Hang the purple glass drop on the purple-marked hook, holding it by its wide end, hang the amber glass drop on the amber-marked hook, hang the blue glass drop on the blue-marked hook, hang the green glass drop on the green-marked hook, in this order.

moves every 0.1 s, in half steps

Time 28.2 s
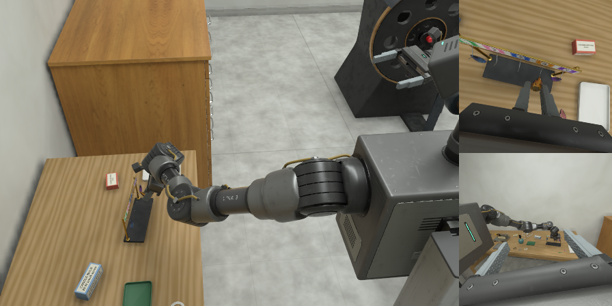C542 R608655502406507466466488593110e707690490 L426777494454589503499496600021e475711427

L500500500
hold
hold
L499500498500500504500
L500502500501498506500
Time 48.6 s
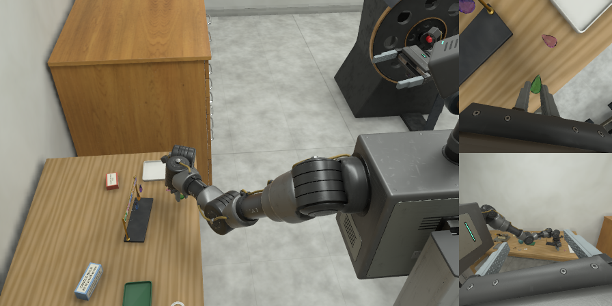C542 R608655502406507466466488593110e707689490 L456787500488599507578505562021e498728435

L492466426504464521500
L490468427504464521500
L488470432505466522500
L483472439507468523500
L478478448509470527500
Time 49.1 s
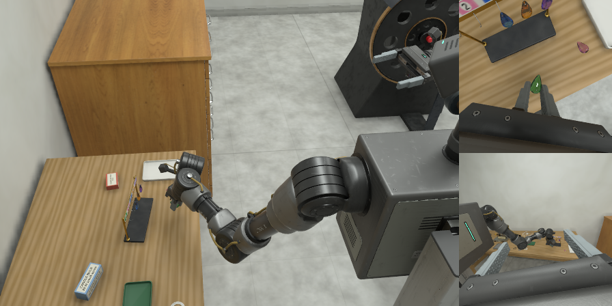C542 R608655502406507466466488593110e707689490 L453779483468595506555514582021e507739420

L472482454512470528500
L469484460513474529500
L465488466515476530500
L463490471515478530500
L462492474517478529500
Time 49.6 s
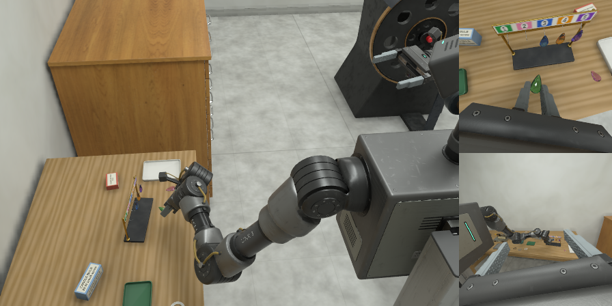C542 R608655502406507466466488593110e707689490 L445775474444582506532515594021e493736399

L461492475515480530500
L462490477515480530500
L462490477515480530500
L462492474515480530500
L461492472515480530500
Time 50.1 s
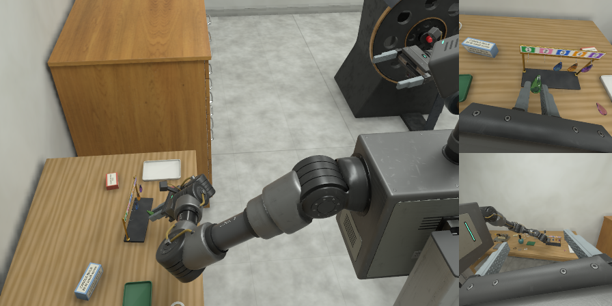C542 R608655502406507466466488593110e707689490 L435773468423564505512507599021e472717392

L462492474515480530500
L462502479513482525500
L461514484509486518500
L469520491504494509500
L478518496502498504500
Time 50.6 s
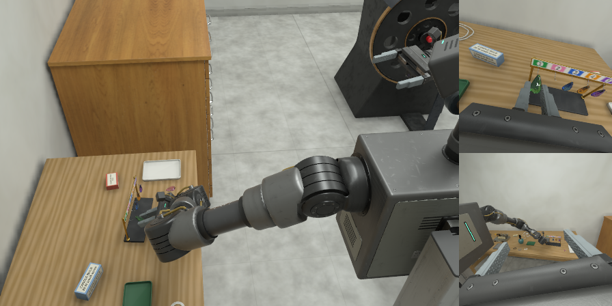C542 R608655502406507466466488593110e707689490 L426775464413550500500500600021e465707399

L487512497
hold
hold
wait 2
L498502501
L498504501
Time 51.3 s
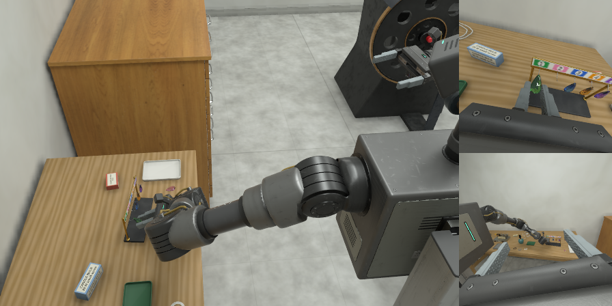C542 R608655502406507466466488593110e707689490 L425777464413550500500500600021e465707399

L496506502
hold
L497504499
L497504499
L497504499
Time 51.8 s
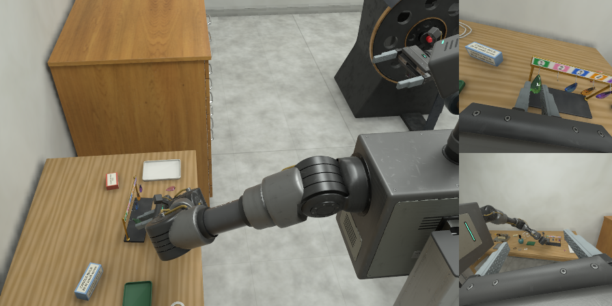C542 R608655502406507466466488593110e707689490 L424778464413550500500500600021e465707400

L496502500
hold
hold
hold
L497504499501500511500
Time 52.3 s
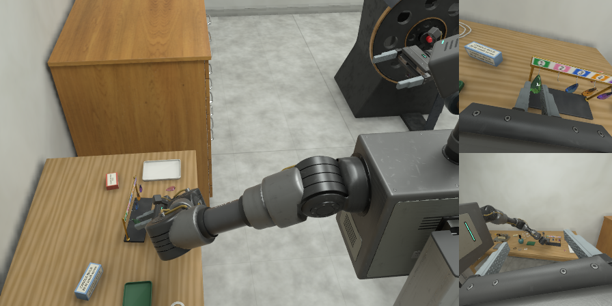C542 R608655502406507466466488593110e707689490 L423778464413550500500500600021e465707400

L493508499501500524500
L488508499500500536500
L489506501499500538500
L491502500500500536500
L493500499500500531500
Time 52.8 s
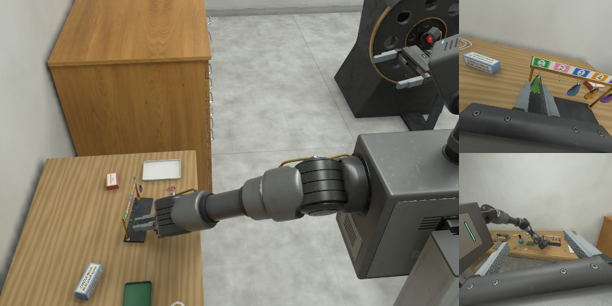C542 R608655502406507466466488593110e707689490 L421780464403525500500500600021e467706415

L493500499501500529500
L494500501501500529500
hold
L500500500499500507511
L500498500
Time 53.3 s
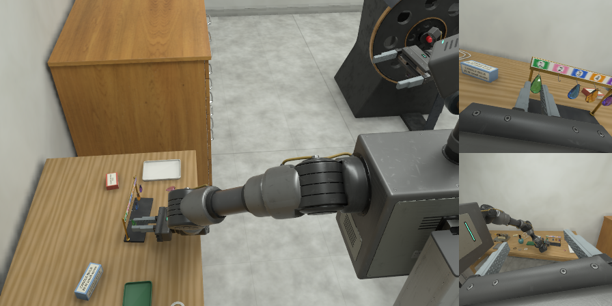C542 R608655502406507466466488593110e707689490 L420780464400508500500499600021e473710422

L500498500500500500500
hold
L500500500
hold
hold
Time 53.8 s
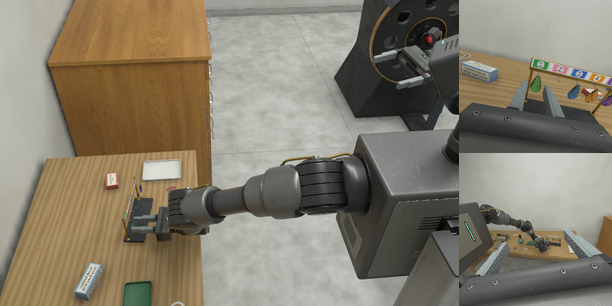C542 R608655502406507466466488593110e707689490 L420780464400508500500499600032e473710422

hold
hold
hold
L515498499
L533496499
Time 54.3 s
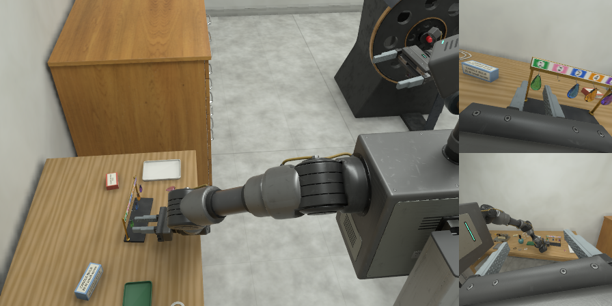C542 R608655502406507466466488593110e707689490 L422780464400508500500499600032e473710422

L552488501500500496500
L563478500500500491540
L572460500500500482540
L573444499501500475540
L567440500500500473540
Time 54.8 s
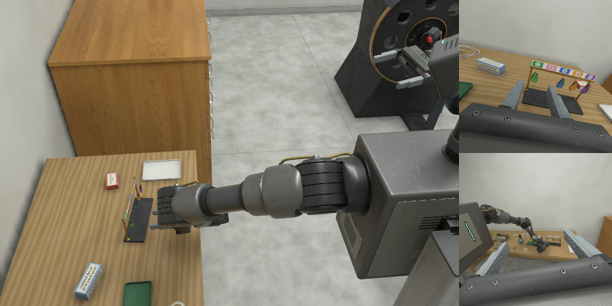C542 R608655502406507466466488593110e707689490 L438771464402522501501499600055e467704419

L555448499500500478535
L538462499501500484500
L522476500499498489500
L512488501
L504496500499500498500
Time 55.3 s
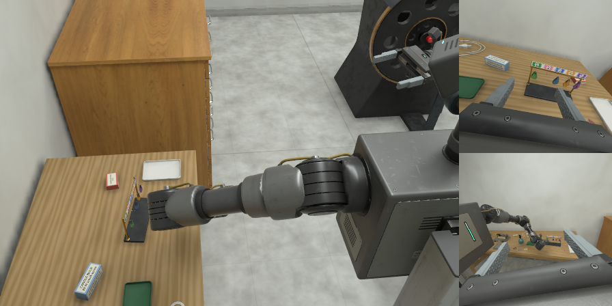C542 R608655502406507466466488593110e707689490 L445764464405532500500499600082e463699413

hold
hold
hold
hold
hold
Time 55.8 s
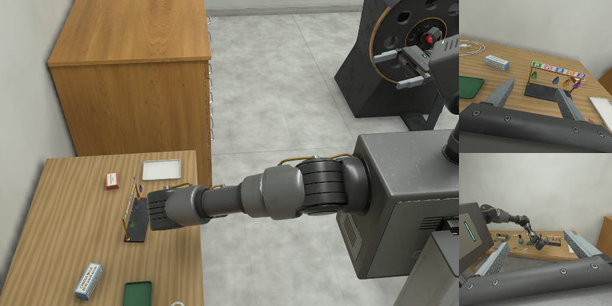C542 R608655502406507466466488593110e707689490 L445764464405532501500499600082e463699413

hold
hold
hold
hold
hold
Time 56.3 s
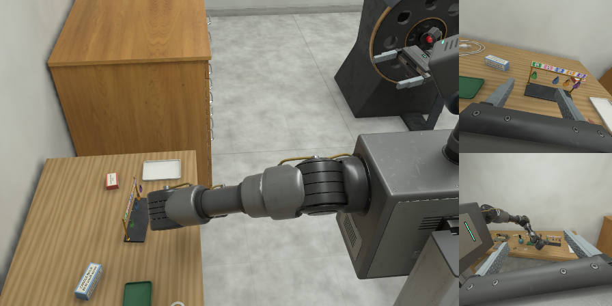C542 R608655502406507466466488593110e707689490 L445764464405532501500499600082e463699413

done
